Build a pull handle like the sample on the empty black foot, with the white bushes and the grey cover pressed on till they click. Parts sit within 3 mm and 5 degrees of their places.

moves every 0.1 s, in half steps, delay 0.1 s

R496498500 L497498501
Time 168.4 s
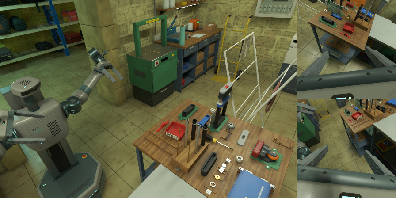C534 R363643407564560549531537413128e294669328 L437647531564566461479466408128e377660617

R496496500 L497496501
R497490501e500492500 L497490501e500490500
R497480501e500484500 L496480498e501480498
R497470501e500472500 L496468498e503468499
R496458498e500462500 L496456498e503458499
R496448498e502452501 L497446501e501448498
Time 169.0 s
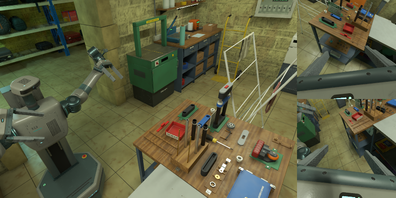C534 R363640407564560549531538413128e294666329 L437644531564566461479466408128e377658616

R496438498e502444501 L497438501e499440497
R497436501e502442501 L497436501e499440497
R497440501e502444501 L496438500e501442498
R497446501e500448500 L496442500e500446500
R496446498e500448500 L496444498e500446500
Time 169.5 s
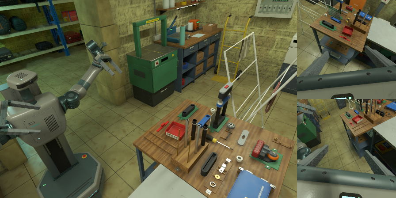C534 R363628407564560549532538413128e295655329 L437632531564566461479466408128e377647616

R496448498e500450500 L496446498e502448501
R496444498e500448500 L496444498e502446501
R496442500e500446500 L496442500e502444501
R496440500e500442500 L497440501e500442500
R496442500e500444500 L497442501e500444500
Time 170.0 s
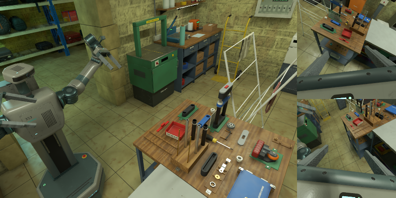C534 R363617407564560549531538413128e295645329 L437621531564566461479466408128e377636616

R496444500e500448500 L497444501e500446500
R498450499e500452500 L496448500e502450501
R498446499e500448500 L496444498e503446499
R497446501e500448500 L496444498e503446499
R496444500e500448500 L496444498e503446499
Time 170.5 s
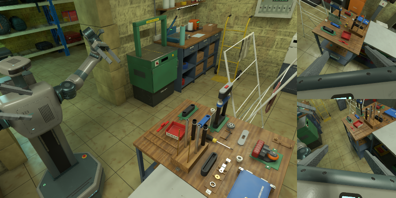C534 R363606407564560549531538413128e295634329 L437611531564566461479466408128e377625616

R496446500e500450500 L496446500e500448500
R496450500e500452500 L496450500e502452501
R496448500e500450500 L497448501e500448500
R496448500e500450500 L497448501e502448501
R496444498e500448500 L497444501e502446501
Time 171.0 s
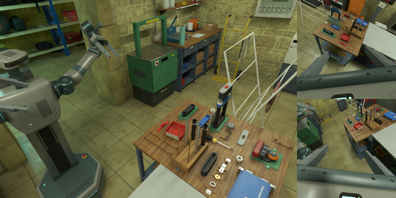C534 R363596407564560549531538413128e295624329 L437600531564566461479466408128e377615616

R496444498e500448500 L496442500e502444501
R496442498e500446500 L496440500e503442499
R497442501e500444500 L496440498e501442498
R497446501e500450500 L496446498e503446499
R496446500e500450500 L496446500e500446500
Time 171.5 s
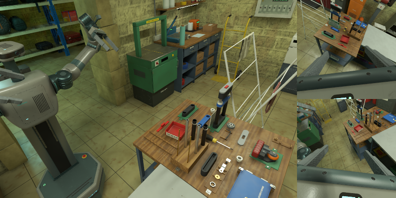C534 R363585407564560549531538413128e295613329 L437589531564566461479466408128e377604616

R496444500e500448500 L496444500e500446500
R496446500e500450500 L496446500e502448501
R496450500e500452500 L496448500e502450501
R496456500e499456497 L496454500e504454502
R496464500e499464497 L496462498e504462502
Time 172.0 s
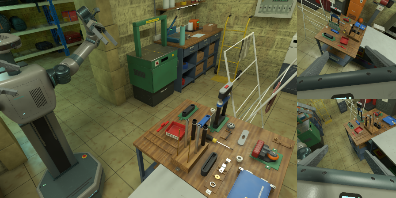C534 R363575407564560549531537413128e295602329 L437579531564566461479466408128e377594616

R496474498e499476497 L496472498
hold
hold
hold
hold
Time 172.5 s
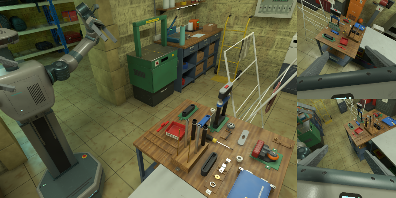C534 R363571407564560549531538413128e294597328 L437575531564566461479466408128e377589617

hold
B502503502
B505509505
B509515508
R505498504 B513521510
B517527513
B519532516
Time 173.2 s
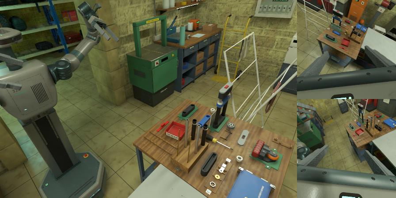C534 R370571410563559550533538414128e304597330 L442575535565566462481466408128e381588620

B522537519
L498498505 B525542522
B527546524
B529550526
B531554527
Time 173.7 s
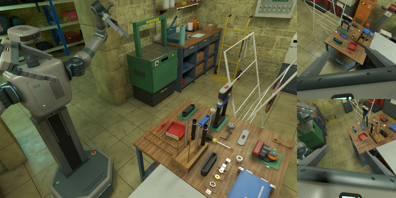C534 R398571423559560555540538416128e339597339 L461575554567566467487466407128e394589634

B533557529
B535559530
B536561531
B536563532
B536564533
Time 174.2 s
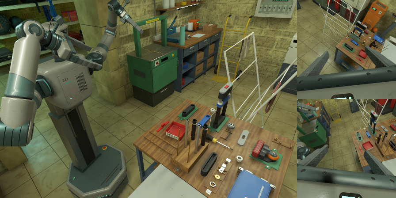C534 R439571447553560561549538421128e388597357 L487575584570566474498466406128e411589656

B537564533
B537563532
B536562532
B535561531
B534559530
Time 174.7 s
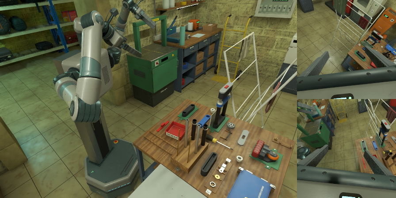C534 R480571479545560567558538428128e440597383 L511575620573566483509466406128e426589682

B533556529
B531553527
R495498498 B529549525
B526545523
B524540521
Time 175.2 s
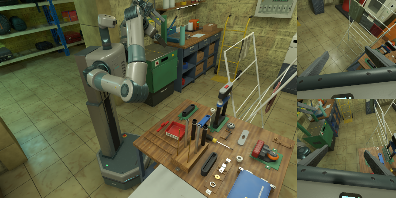C534 R512571510537560571565538434128e482597410 L528575654574566491519466408128e437589706

B521535518
B518530516
B515525513
B512519510
B508513507
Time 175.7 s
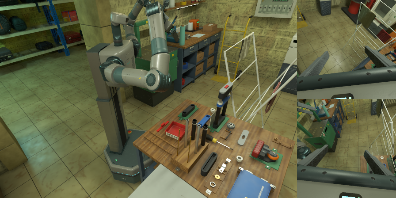C534 R530571531533560573569538438128e507597429 L536575675575566496525466409128e442588722

B504508504
hold
hold
hold
hold
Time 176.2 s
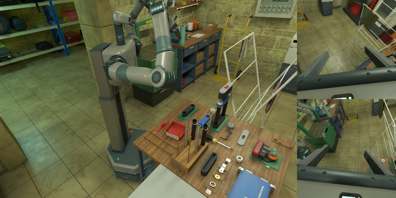C534 R533571535532560574570537439128e512597433 L537575680575566497526466410128e443588725

hold
hold
hold
hold
hold
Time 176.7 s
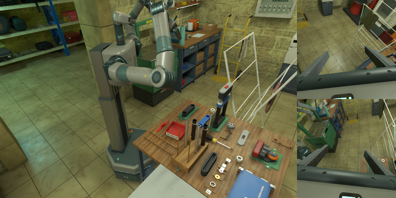C534 R534571535532560574570538439128e512597434 L538575680575566497526466410128e444589725

hold
hold
hold
R502512481497504501496
R509526460495508502489
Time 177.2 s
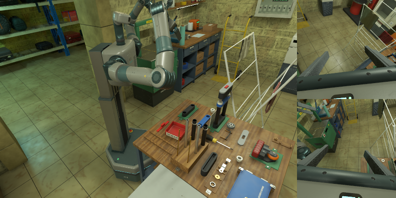C534 R533571535532560574570538439126e512597433 L538575680575566497526466410128e444589725

R518546429489514504500
R525562408487518505492
R531574391484520506500
R532582383483522508493
R534584379482524507500
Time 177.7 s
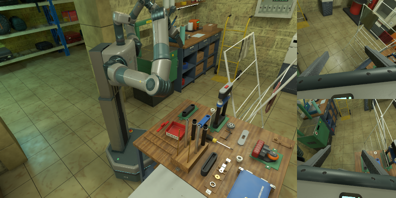C534 R538582520537566565562535430102e506603426 L538575680575566497526466410128e444589725

R533586377481526509492
R533584377481526509500
R533584377481526509492
R533584377480524506500
R534584377480524506492
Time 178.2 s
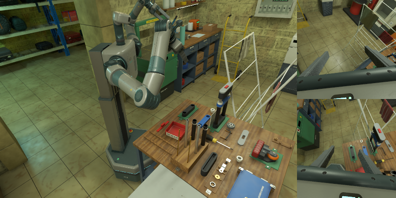C534 R545599496543575550547528417086e492612415 L538575680575566497526466410128e444589725

R533584377480526506500
R533584377481526509493e428518464
R533584377481526509500e428512466
R531584376481526509492
R530582378480526506500
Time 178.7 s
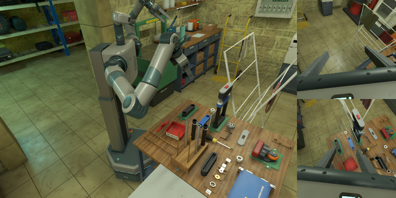C534 R553616472545583532531519407063e479617408 L538575680575566497526466410128e444589725

R530584378480524506493
R531586380480524506500
R528590386482526507497
R522600405482526507500
R514608428482524507500
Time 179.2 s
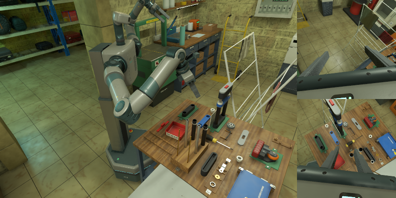C534 R559633448544589514514508401053e469621405 L538575680575566497526466410128e444589725

R507598455484518506500
R502578477489512504500
R500548491
hold
hold
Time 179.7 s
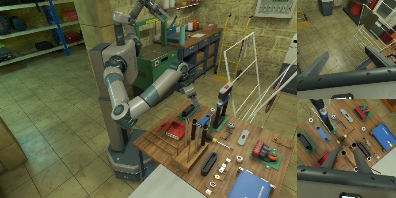C534 R561650440542591502504501400053e466627404 L538575680575566497526466410128e444589725

hold
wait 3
R495498502
hold
hold
hold
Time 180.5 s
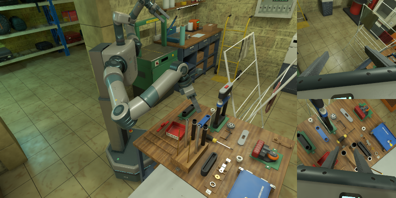C534 R560650441542591502503500400053e465627404 L538575680575566497526466410128e444589725

hold
R495516502
R493538506
R490572509498500499500
R486596511
R486608511
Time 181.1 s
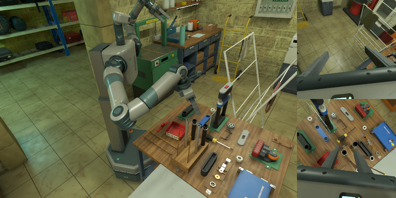C534 R560655441542591502503500400053e464629404 L538575680575566497526466410128e444589725

R486606511
R490588509
R493570506
R495542502
hold
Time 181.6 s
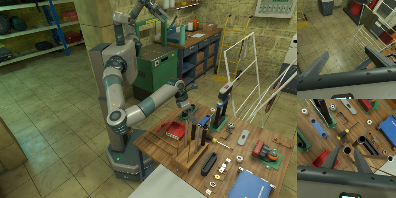C534 R558675443542591501503500400053e458636403 L538575680575566497526466410128e444589725

hold
hold
hold
R498498499501500498460
R498498499501500498460
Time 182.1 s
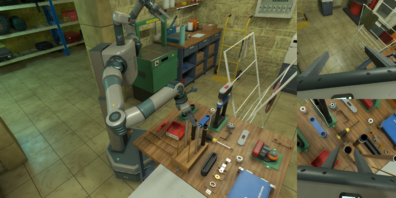C534 R558678443542591501503500400053e457637403 L538575680575566497526466410128e444589725

R498498499500500500460
R499500502500500500490
R499500502500500500490
R497500501500500500490
hold
hold
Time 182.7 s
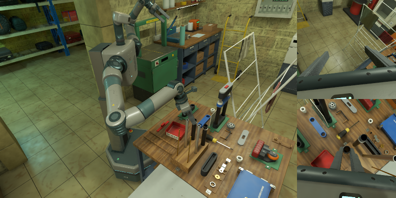C534 R558678443543591501503499400024e457637403 L538575680575566497526466410128e444589725

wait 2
R497478501
R497454501
R499416502e521468498
R499392506
R499382528500496500500
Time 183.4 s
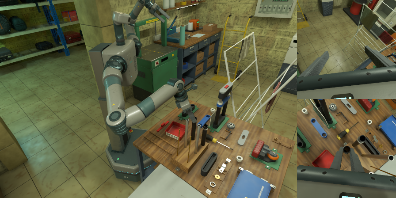C534 R558672443542591501503500400024e458635403 L538575679575566497526466410128e444589725

R498390558501494498500
R501418592500492500500
R502448619
R502470634500494500500
R501482642500492500500
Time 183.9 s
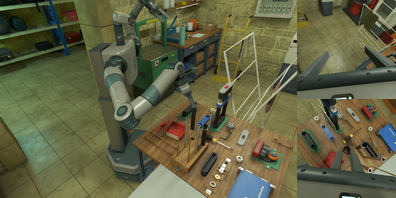C534 R558653455542591502507500400024e470629406 L538575680575566497526466410128e444589725

R500486644e605486549
R502488645502492501500e604468552
R502486643503492499500e598452554
R500486644503492499500e600452561
R500488644501492498500e601454569
